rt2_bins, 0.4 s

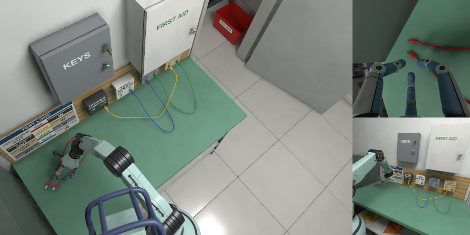R 509 288 68, -15 71 -69, 12 -68 -72, 28, tips 0 -22 147, 19 11 147, -19 11 147. Base. Camera -74 227 1677, 28 -37 -89, -61 -78 13

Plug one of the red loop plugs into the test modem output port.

0 128 133 119 141 128 145 204 128 128 128 128 128 128 128 128 128 128 128 128
